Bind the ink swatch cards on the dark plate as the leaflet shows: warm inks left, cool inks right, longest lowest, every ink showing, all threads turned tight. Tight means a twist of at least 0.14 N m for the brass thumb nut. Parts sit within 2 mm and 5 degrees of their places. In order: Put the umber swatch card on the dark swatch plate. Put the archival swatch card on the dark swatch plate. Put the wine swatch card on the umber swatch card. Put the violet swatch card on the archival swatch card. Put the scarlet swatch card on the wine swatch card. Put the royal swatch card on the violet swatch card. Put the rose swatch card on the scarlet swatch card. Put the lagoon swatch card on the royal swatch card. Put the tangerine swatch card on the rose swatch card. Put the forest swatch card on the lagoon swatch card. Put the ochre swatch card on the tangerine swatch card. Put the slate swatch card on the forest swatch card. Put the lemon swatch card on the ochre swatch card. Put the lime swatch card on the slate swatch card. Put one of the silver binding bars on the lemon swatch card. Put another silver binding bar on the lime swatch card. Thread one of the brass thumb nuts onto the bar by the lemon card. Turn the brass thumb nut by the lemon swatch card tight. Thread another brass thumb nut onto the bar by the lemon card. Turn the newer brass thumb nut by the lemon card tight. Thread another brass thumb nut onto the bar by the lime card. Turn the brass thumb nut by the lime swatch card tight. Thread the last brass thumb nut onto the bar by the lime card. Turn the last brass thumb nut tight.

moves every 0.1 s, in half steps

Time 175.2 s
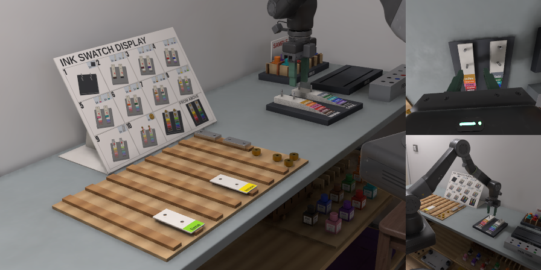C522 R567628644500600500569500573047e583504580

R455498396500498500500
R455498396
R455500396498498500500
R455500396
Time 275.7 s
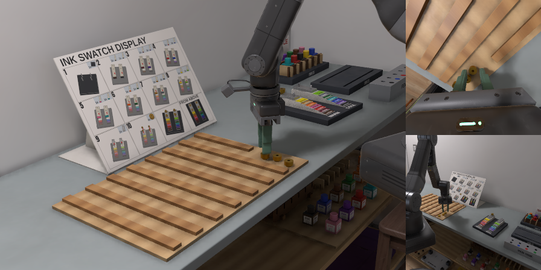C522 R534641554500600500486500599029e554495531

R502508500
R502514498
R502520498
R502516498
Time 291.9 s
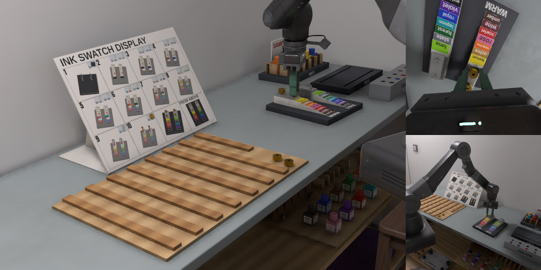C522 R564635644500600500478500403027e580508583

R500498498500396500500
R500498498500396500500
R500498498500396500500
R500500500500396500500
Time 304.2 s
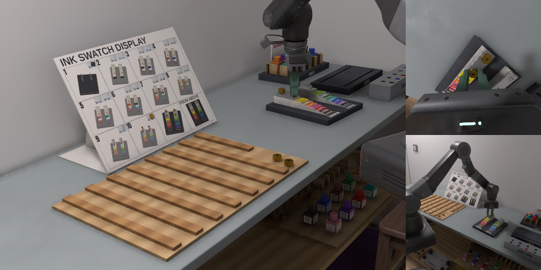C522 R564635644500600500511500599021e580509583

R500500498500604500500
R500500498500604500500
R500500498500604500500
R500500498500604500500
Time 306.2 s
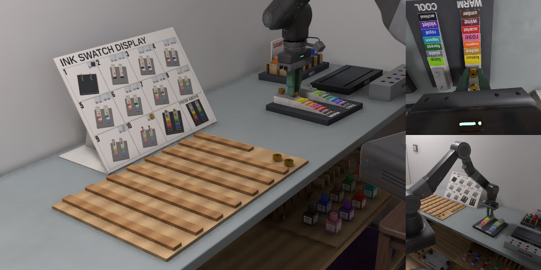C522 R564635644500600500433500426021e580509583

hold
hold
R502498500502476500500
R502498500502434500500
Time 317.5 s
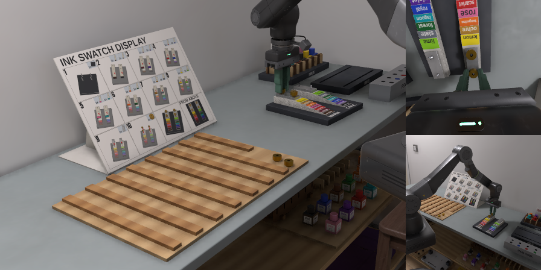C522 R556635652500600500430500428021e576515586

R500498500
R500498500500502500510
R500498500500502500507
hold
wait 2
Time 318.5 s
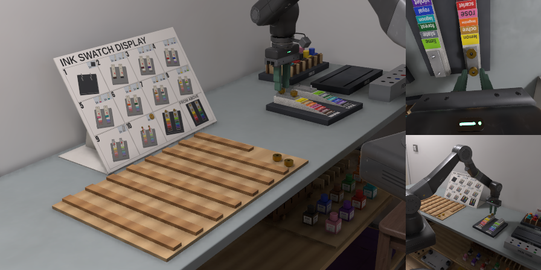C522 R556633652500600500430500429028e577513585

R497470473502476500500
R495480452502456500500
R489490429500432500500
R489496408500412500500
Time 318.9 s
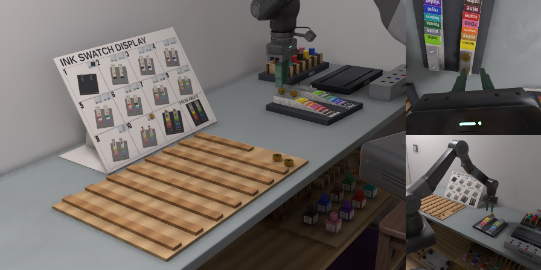C522 R555628643500600500456500410032e577506578

R485498397500402500500
R486498393500400500500
R486500393500398500500
R488500394500396500500
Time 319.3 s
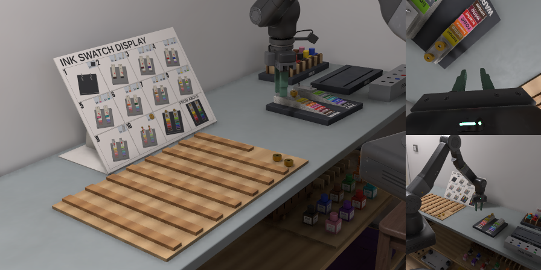C522 R551628620499600501529501404032e575497566

R486498393498396498500
R486498393498398498500
R486500393500398500500
R488500394500398502500
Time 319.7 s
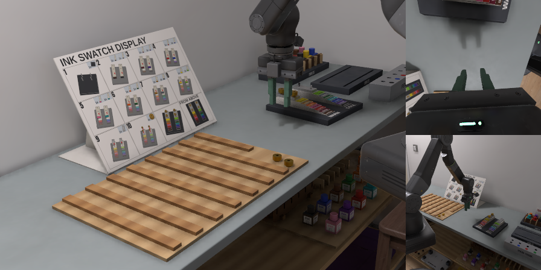C522 R548628600500600501583500444032e572491554

R488498394498398500500
R486498393498398500500
R486498393500398500500
R488498394500398500500
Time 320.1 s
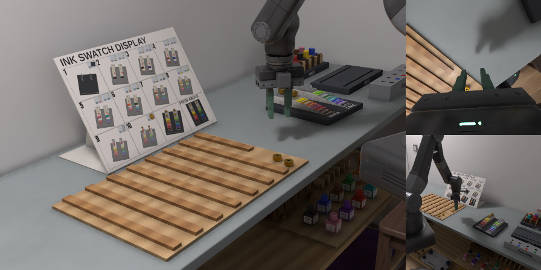C522 R544628574500600501596500527032e569487540

R487500396498400500500
R488506404498408500500
R492520425498426500500
R494536446500448500500
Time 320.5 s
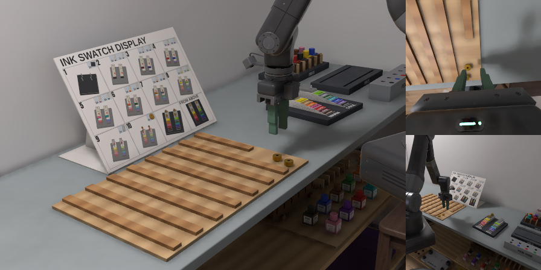C522 R542630554500600501559499581032e566486529

R495546471500472502500
R500546490498488502500
R502536498498498500500
R502520500
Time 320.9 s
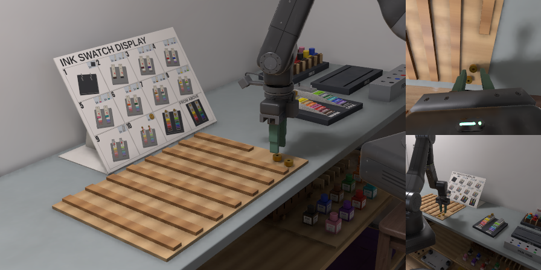C522 R541640550500600500547500588032e556492529

R502508500
R502502500
hold
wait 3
R504498501
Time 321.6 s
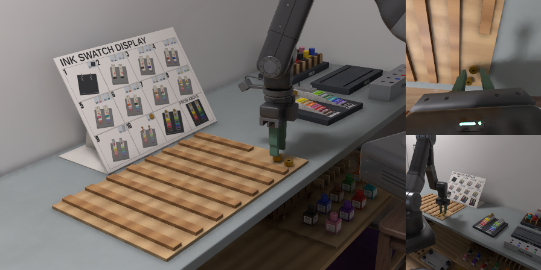C522 R541641550500600500547500588032e555493529

hold
hold
hold
R502504500
R502508500
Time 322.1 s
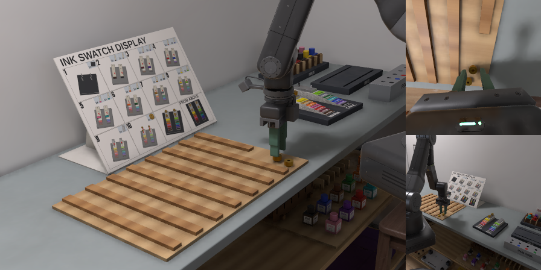C522 R541641551500600500547500588032e555493530

R500516500
R500520500
R502516500
R502508500
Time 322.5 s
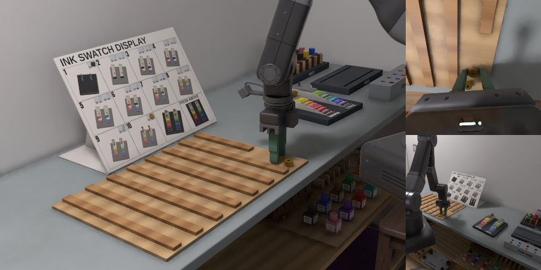C522 R541645551500600500547500588032e552496531

R502502500
hold
R502500500500500500468
hold
hold
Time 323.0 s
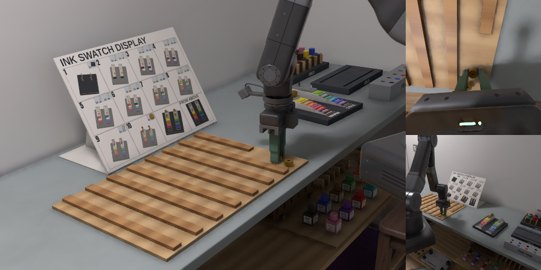C522 R541645551500600500547500588021e551497531

hold
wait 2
R502490500
R502478500
R504458503
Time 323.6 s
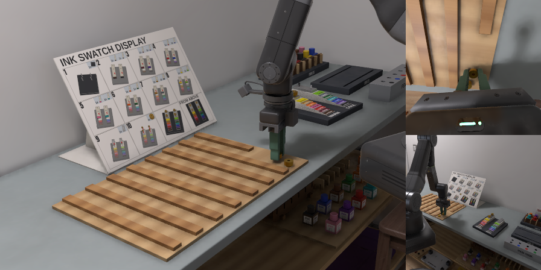C522 R541643551500600500547500588020e553495530

R505442507
R510436524
R514440545
R519460571
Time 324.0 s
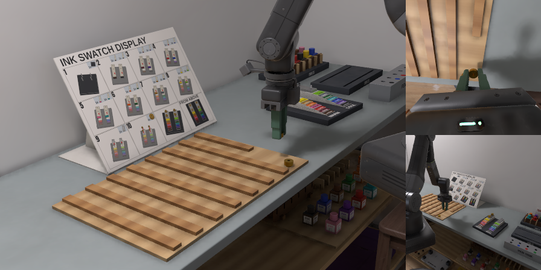C522 R543631556500600500547500588020e566486530

R524480590
R528492601
R529496603502500500500
R529500605
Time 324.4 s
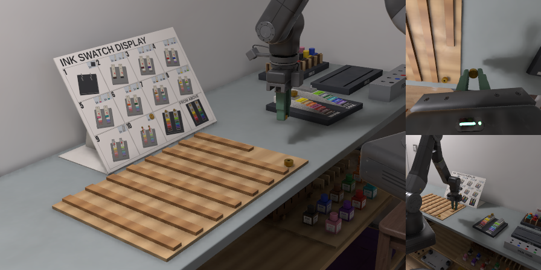C522 R547628574500600499548501588020e571486542

R527500605
R527500605
R529498605
R529500603
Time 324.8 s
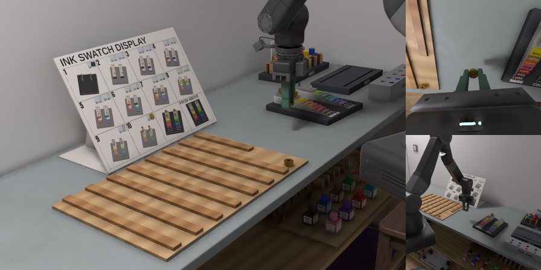C522 R554628600500600500547501588020e575490556

R529500603
R527500603
R527498603
R527498603
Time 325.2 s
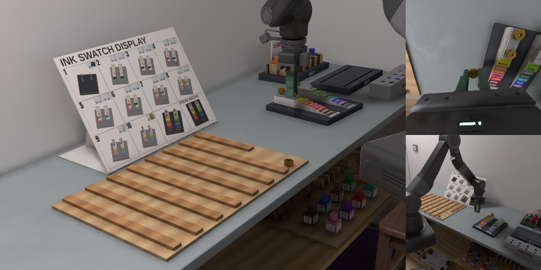C522 R560628622500600500547500588020e579496568

R529498603
R529498603
R527498603
R528500601
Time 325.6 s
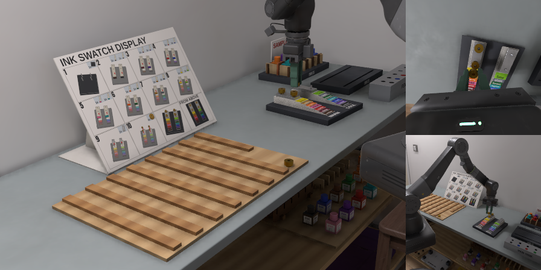C522 R565628642500600500547500588020e583505581

R526500599
R524502590
R520504575
R515510550
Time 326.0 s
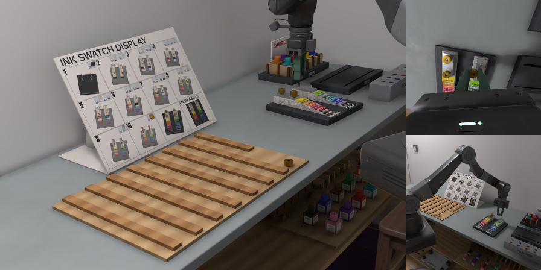C522 R571629665500600500547500588020e586515591

R509514528
R502510511
R500506502
hold
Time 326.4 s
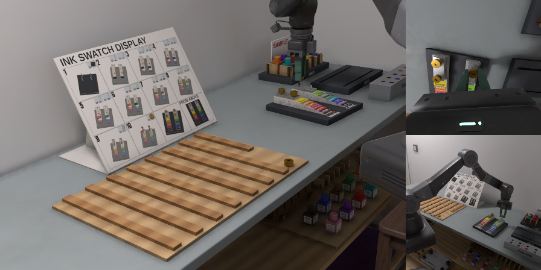C522 R572631669500600500547500588020e586519594

hold
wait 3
R499498496
hold
hold
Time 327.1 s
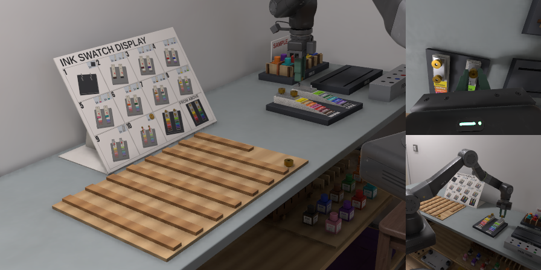C522 R572632668500600500547500588020e586519594

hold
R500500498
R500504498
R500506498
R500506498
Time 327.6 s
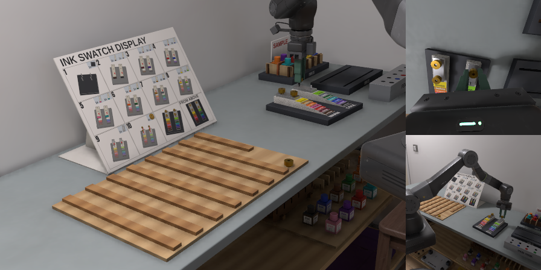C522 R572633668500600500547500588020e586519594

R500508498
R500508498
R500508498
R500506498500508500500
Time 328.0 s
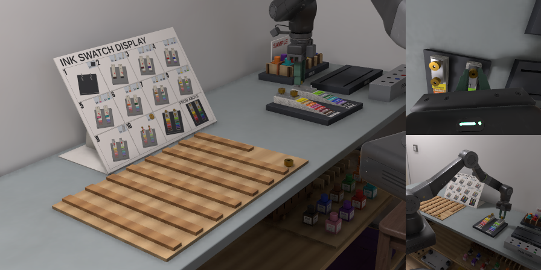C522 R572634668499600500547500588020e585520595

R502502498500544500500
R500500498500584500500
R500502498500602500500
R500502498500606500500
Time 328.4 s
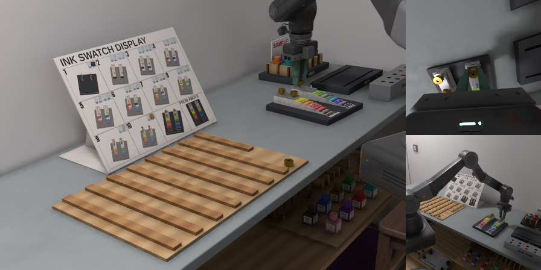C522 R572635668500600500579500561020e585520595

R500502498500608500500
R502502498500608500500
R502502498500606500500
R502502498500606500500
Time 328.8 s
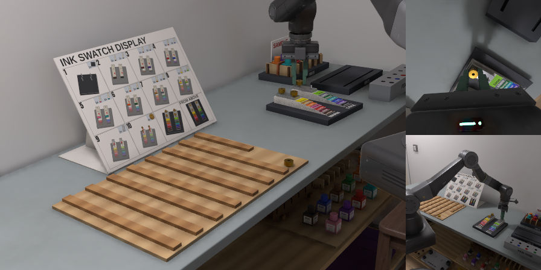C522 R572635668500600500597500476020e585521595

R502502498500606500500
R502502498500606500500
R502502498500608502500
R502502498500608502500
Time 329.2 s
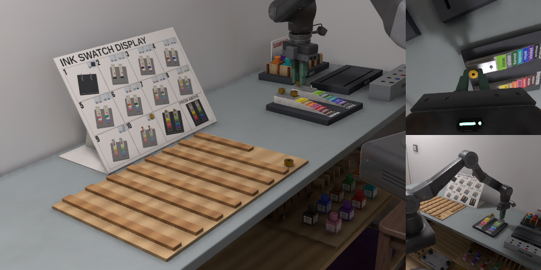C522 R572635668500600500559500419020e585521595

R502502498500606500500
R502502498500606500500
R502502498500608500500
R502502498500608500500
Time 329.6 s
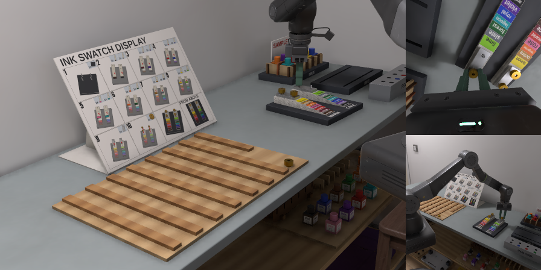C522 R572635668500600500483500401020e585521595

R502502498500606500500
R502502498500598500500
R502502498500562500500
R503502496500524500500
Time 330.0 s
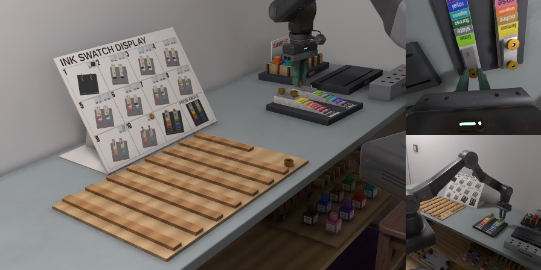C522 R572635668500600500420500440020e585521595

hold
hold
R503502496500498500510
R503502496498498500507
hold
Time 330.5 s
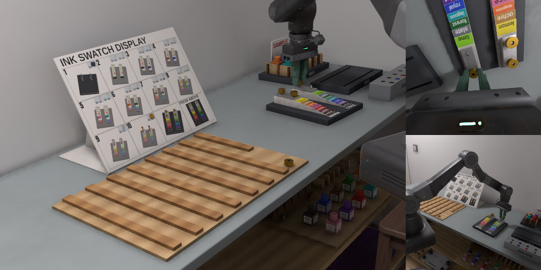C522 R572635668500600501418500442020e585521595

hold
R500498498502492500500
R500498500502456500500
R498498500500418500500
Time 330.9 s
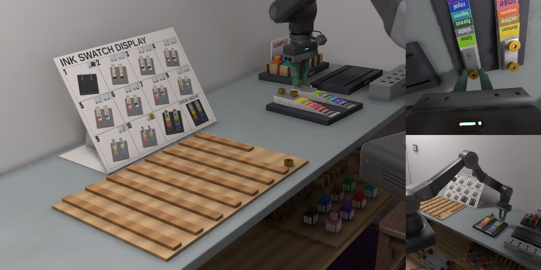C522 R572635668500600501427500431027e585521595

R500498498500400500500
R500498498500396500500
R500496498500396500500
R500498498500396500500
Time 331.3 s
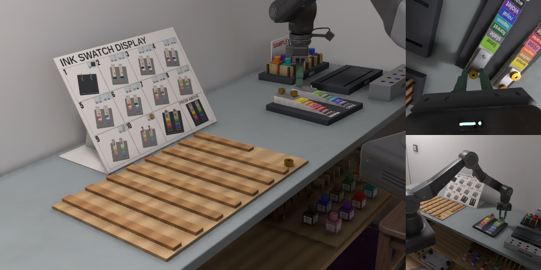C522 R572635668500600500485500401027e585521595

R500498498500396500500
R500498498500396500500
R500498498500396500500
R500498498500396500500
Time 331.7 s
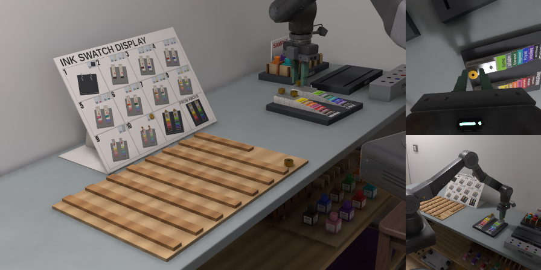C522 R572635668500600500567500425027e585521595

R500498498500396500500
R500498498500396500500
R500498498500396500500
R500498498500396500500
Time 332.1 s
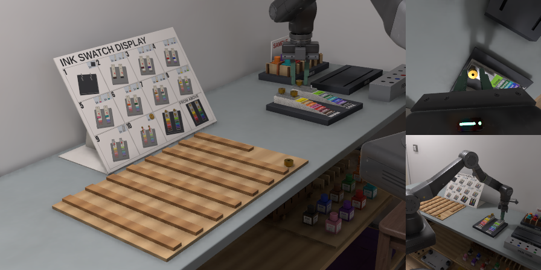C522 R572635668500600500600500494027e585521595

R500498498500396500500
R500498498500396500500
R500498498502396500500
R500498498502396500500
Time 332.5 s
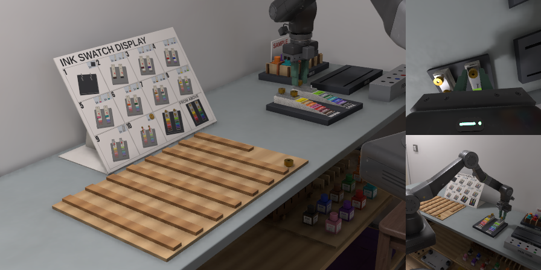C522 R572635668500600500581500558027e585521595

R500496498500396500500
R500498500500396500500
R500498498500396500500
R500498498502396500500
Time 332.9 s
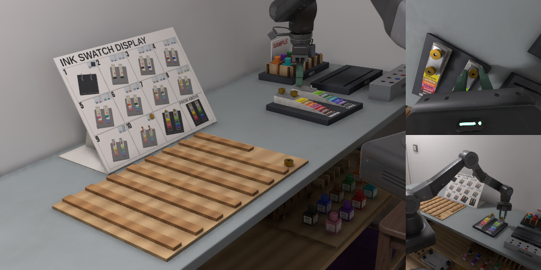C522 R572635668499600500507500600027e585521595

R500498498502396500500
R500498498500396498500
R500498498500396498500
R500498498500396500500
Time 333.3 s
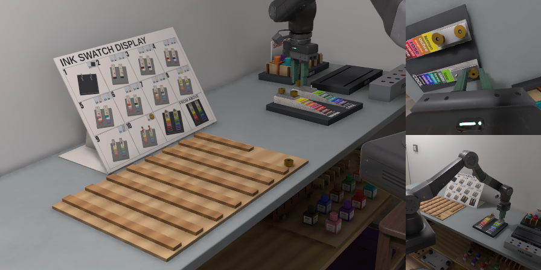C522 R572635668500600500435500576027e585521595

R500498498500396500500
R500498498502396500500
R500498498500394500500
R500496498500402500500
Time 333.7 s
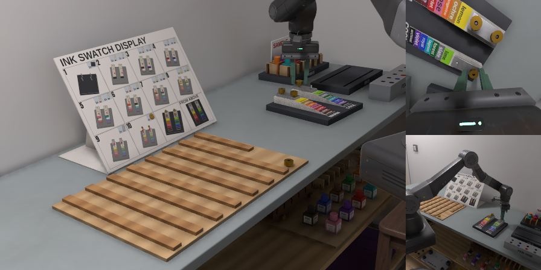C522 R572635668500600500400500508027e585521595

R500498498500440500500
R500498498500478500500
hold
hold
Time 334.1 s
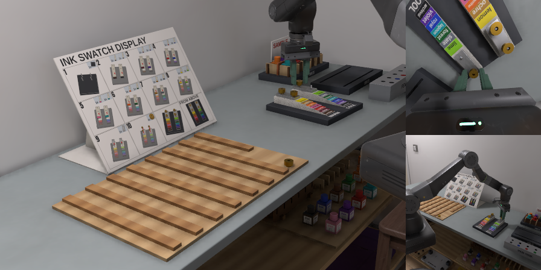C522 R572635668500600500402500480027e585521595

R500498498500502502473
hold
hold
hold
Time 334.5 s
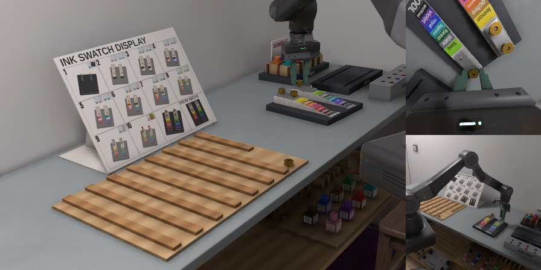C522 R572635668499600500402499481027e585520595

hold
hold
R500498498500506498500
R500498498500542498500
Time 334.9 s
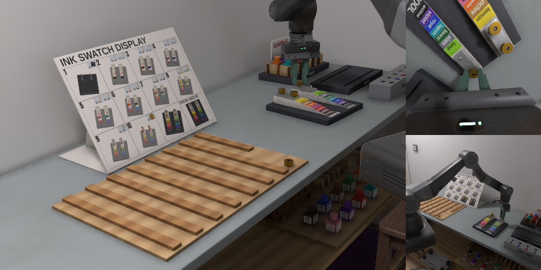C522 R572635668500600500402500483020e585521595

R500498498500582500500
R502498498500600500500
R502498498500604500500
R502498498500604500500
